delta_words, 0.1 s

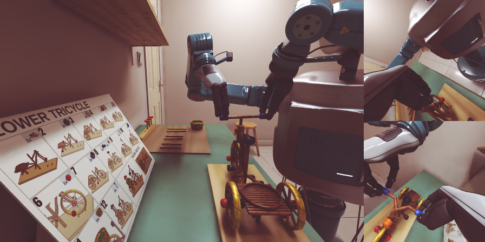R 107 99 454, 21 98 1, -3 2 -100, 0, tips 16 39 123, 21 62 126, 5 46 118. L 233 99 449, -21 98 3, -26 -3 -96, 9, tips 15 -33 124, 21 -53 125, 4 -61 126. Base. Camera 1121, 0 25 97, 100 1 0

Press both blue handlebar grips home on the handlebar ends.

R right 6 tipaway 0t500504499i500496498m500504503 L left 6 down 1 near 1 cw 1 close 1t500500500i500502500m500500500 B500500500
